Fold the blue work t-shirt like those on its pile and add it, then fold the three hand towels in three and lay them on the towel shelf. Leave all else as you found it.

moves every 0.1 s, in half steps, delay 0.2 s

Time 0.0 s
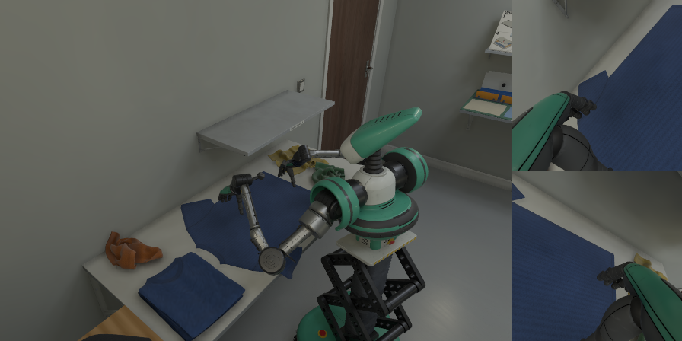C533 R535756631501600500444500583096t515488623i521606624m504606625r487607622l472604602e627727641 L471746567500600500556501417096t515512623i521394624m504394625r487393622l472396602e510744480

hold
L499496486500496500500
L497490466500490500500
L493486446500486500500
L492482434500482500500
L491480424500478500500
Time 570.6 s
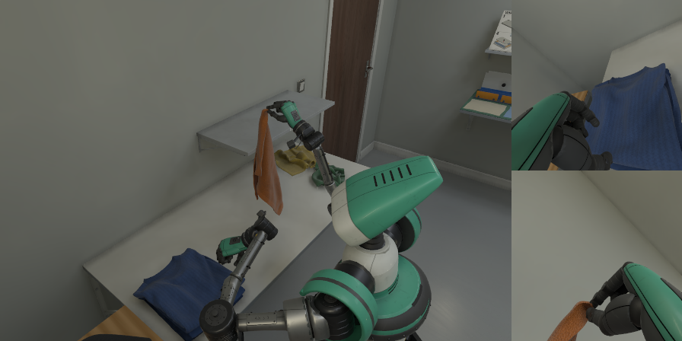C533 R511640582427514567490401510000t516540624i517553626m506545563r490543556l478542551e584734543 L471739477483599502598517491025t514481624i515426625m506457574r490460566l479461559e473713396

hold
hold
hold
hold
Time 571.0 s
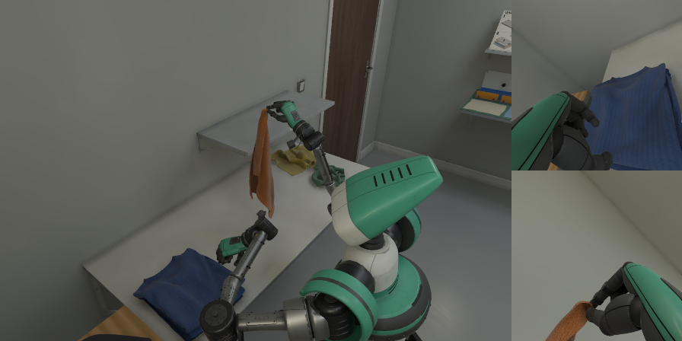C533 R511640582427514567490401510000t516540624i517553626m506545563r490543556l478542551e584734543 L471739477483599502598517491025t514481624i515426625m506457574r490460566l479461559e473713396

hold
hold
hold
hold
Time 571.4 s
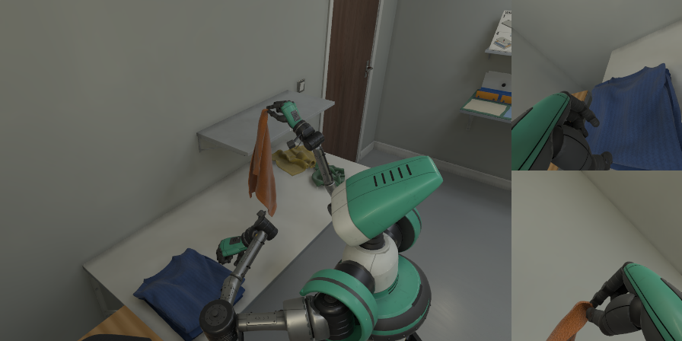C533 R511640582427514567490401510000t516540624i517553626m506545563r490543556l478542551e584734543 L471739477483599502598517491025t514481624i515426625m506457574r490460566l479461559e473713396

hold
hold
hold
hold
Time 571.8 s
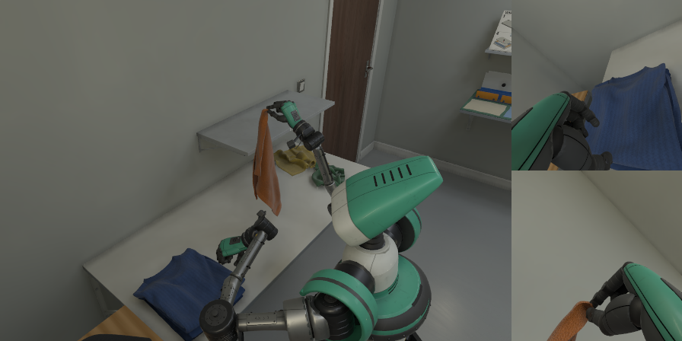C533 R511640582427514567490401510000t516540624i517553626m506545563r490543556l478542551e584734543 L471739477483599502598517491025t514481624i515426625m506457574r490460566l479461559e473713396

hold
hold
hold
hold
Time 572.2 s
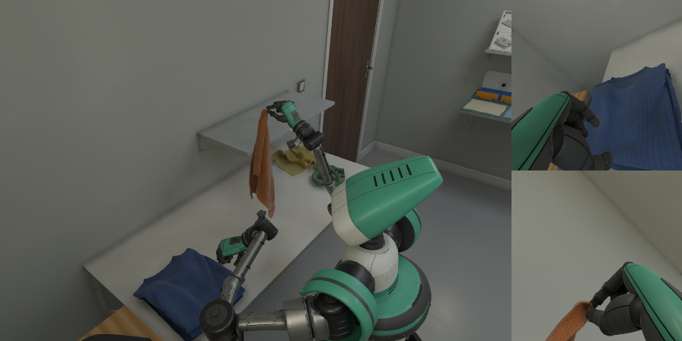C533 R511640582427514567490401510000t516540624i517553626m506545563r490543556l478542551e584734543 L471739477483599502598517491025t514481624i515426625m506457574r490460566l479461559e473713396

hold
hold
hold
hold
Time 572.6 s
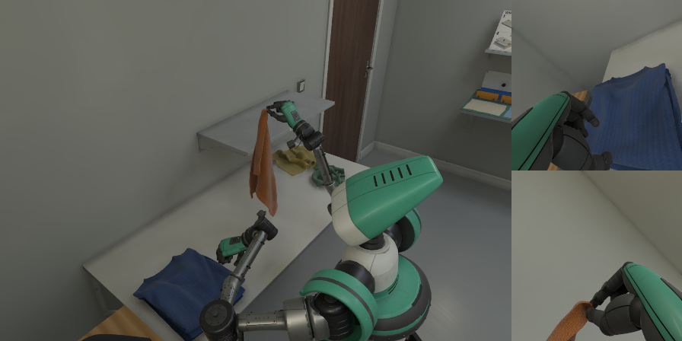C533 R511640582427514567490401510000t516540624i517553626m506545563r490543556l478542551e584734543 L471739477483599502598517491025t514481624i515426625m506457574r490460566l479461559e473713396

hold
hold
hold
hold
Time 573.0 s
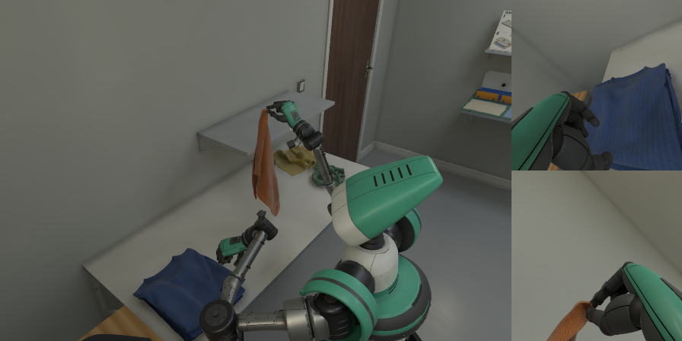C533 R511640582427514567490401510000t516540624i517553626m506545563r490543556l478542551e584734543 L471739477483599502598517491025t514481624i515426625m506457574r490460566l479461559e473713396

hold
hold
hold
hold
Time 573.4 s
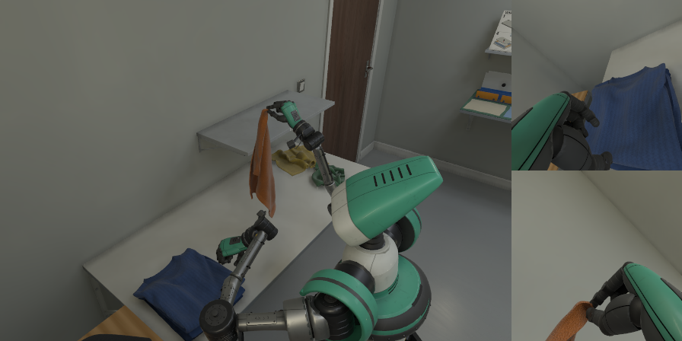C533 R511640582427514567490401510000t516540624i517553626m506545563r490543556l478542551e584734543 L471739477483599502598517491025t514481624i515426625m506457574r490460566l479461559e473713396

hold
hold
hold
hold
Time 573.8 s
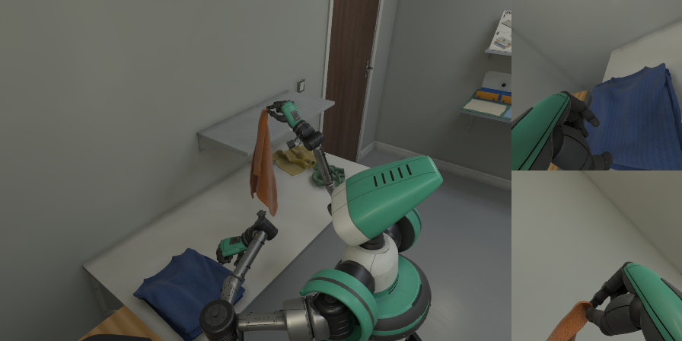C533 R511640582427514567490401510000t516540624i517553626m506545563r490543556l478542551e584734543 L471739477483599502598517491025t514481624i515426625m506457574r490460566l479461559e473713396

hold
hold
hold
hold
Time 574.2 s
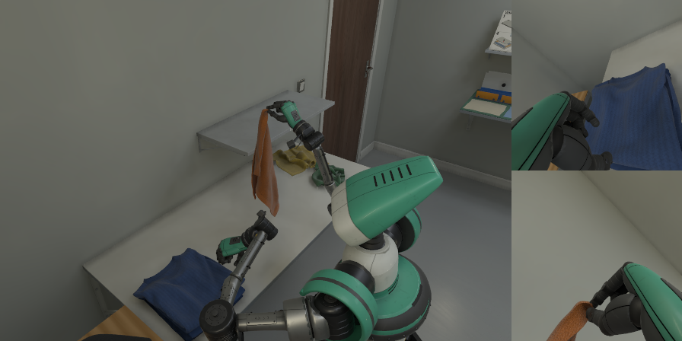C533 R511640582427514567490401510000t516540624i517553626m506545563r490543556l478542551e584734543 L471739477483599502598517491025t514481624i515426625m506457574r490460566l479461559e473713396

hold
hold
hold
hold
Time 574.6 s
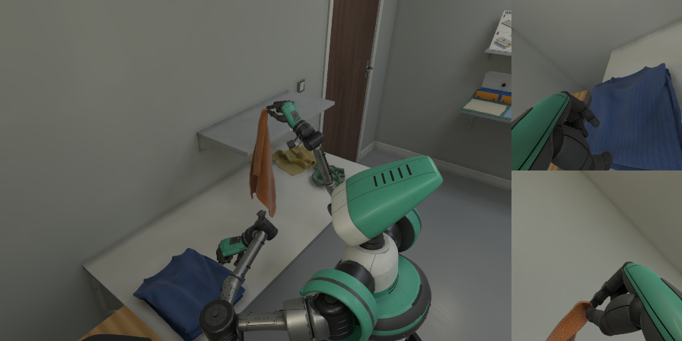C533 R511640582427514567490401510000t516540624i517553626m506545563r490543556l478542551e584734543 L471739477483599502598517491025t514481624i515426625m506457574r490460566l479461559e473713396

hold
hold
hold
hold
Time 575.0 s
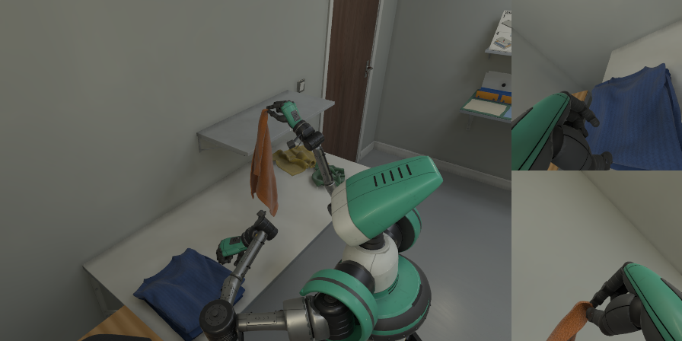C533 R511640582427514567490401510000t516540624i517553626m506545563r490543556l478542551e584734543 L471739477483599502598517491025t514481624i515426625m506457574r490460566l479461559e473713396

hold
hold
hold
hold
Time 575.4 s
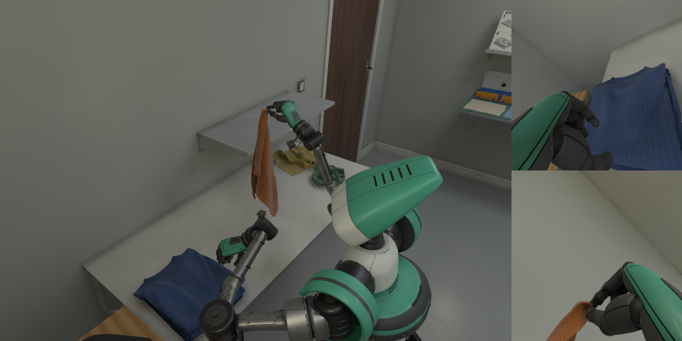C533 R511640582427514567490401510000t516540624i517553626m506545563r490543556l478542551e584734543 L471739477483599502598517491025t514481624i515426625m506457574r490460566l479461559e473713396

hold
hold
hold
hold
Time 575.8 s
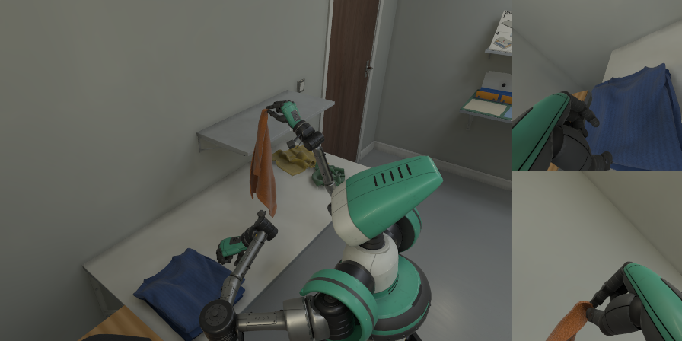C533 R511640582427514567490401510000t516540624i517553626m506545563r490543556l478542551e584734543 L471739477483599502598517491025t514481624i515426625m506457574r490460566l479461559e473713396

hold
hold
hold
hold
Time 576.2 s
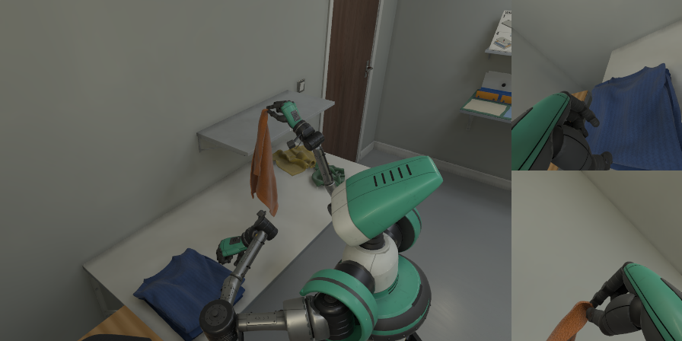C533 R511640582427514567490401510000t516540624i517553626m506545563r490543556l478542551e584734543 L471739477483599502598517491025t514481624i515426625m506457574r490460566l479461559e473713396

hold
hold
hold
hold
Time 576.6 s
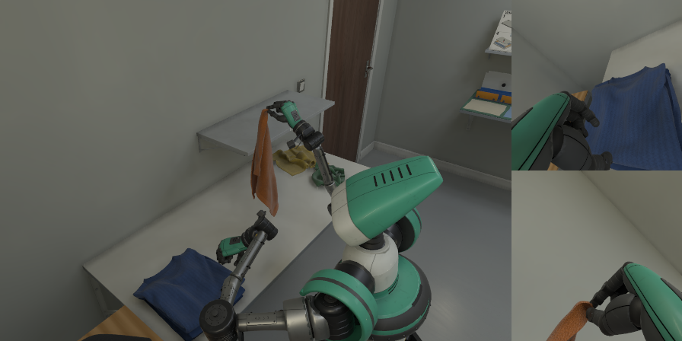C533 R511640582427514567490401510000t516540624i517553626m506545563r490543556l478542551e584734543 L471739477483599502598517491025t514481624i515426625m506457574r490460566l479461559e473713396

hold
hold
hold
hold
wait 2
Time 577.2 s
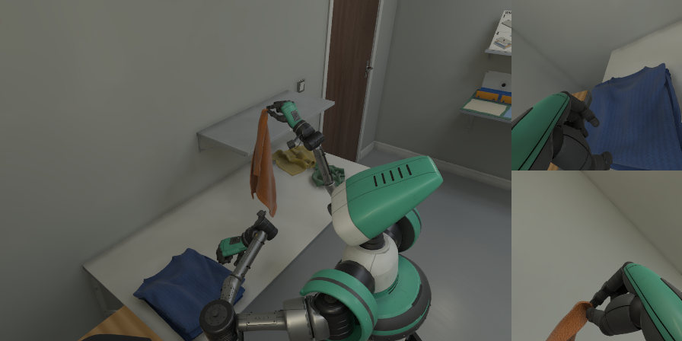C533 R511640582427514567490401510000t516540624i517553626m506545563r490543556l478542551e584734543 L471739477483599502598517491025t514481624i515426625m506457574r490460566l479461559e473713396

hold
hold
hold
hold
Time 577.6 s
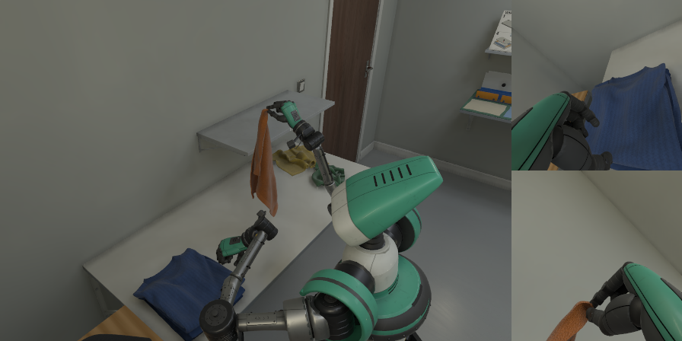C533 R511640582427514567490401510000t516540624i517553626m506545563r490543556l478542551e584734543 L471739477483599502598517491025t514481624i515426625m506457574r490460566l479461559e473713396

hold
hold
hold
hold
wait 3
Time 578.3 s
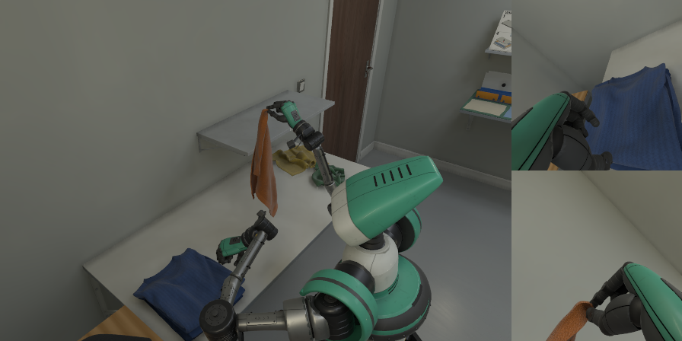C533 R511640582427514567490401510000t516540624i517553626m506545563r490543556l478542551e584734543 L471739477483599502598517491025t514481624i515426625m506457574r490460566l479461559e473713396

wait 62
L496498502500504502500t500505500i500495500
L490498505502510502500
L487498507502514504500
L485498509502516504500
L483498512502518504500
L481498512504520504500t501500500
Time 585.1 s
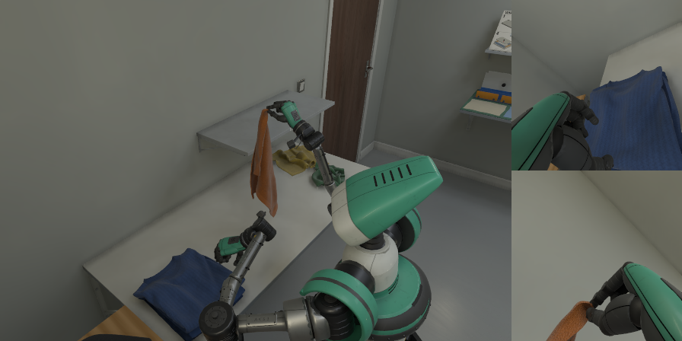C533 R511640582427514567490401510000t516540624i517553626m506545563r490543556l478542551e584734543 L469739478482598503597519485031t514485624i515421625m506457574r490460566l479461559e473712394

L481496512505520506500
L479496512505522506500
L479496514505524506500
L477496514505524506500
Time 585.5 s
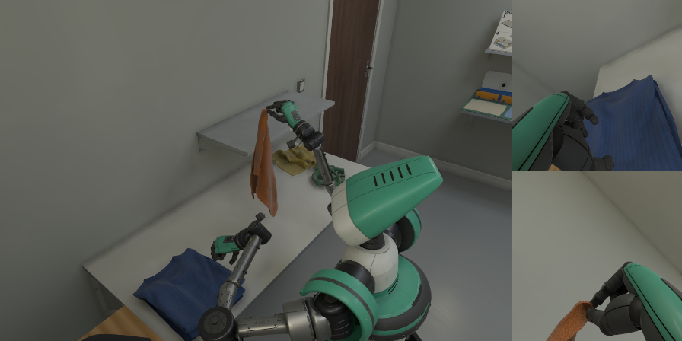C533 R510640582427514567490401510000t516540624i517553626m506545563r490543556l478542551e584734543 L465738481479597508594522473032t515486624i515421625m506457574r490460566l479461559e473712390

L479496514505526508500
L479496514505528508500
L479494514507528507500
L479494514507528505500
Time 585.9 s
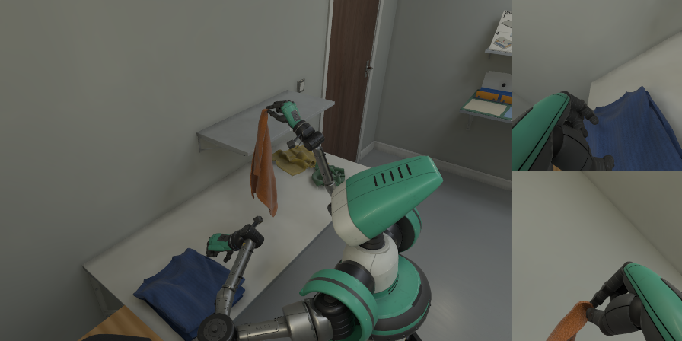C533 R510640582427514567490401510000t516540624i517553626m506545563r490543556l478542551e584734543 L460738484477596514586527457032t515486624i515421625m506457574r490460566l479461559e473712384

L479494514507530507500e505492469
L479492514507530507500
L481492512507532507500
L485494511505532508500
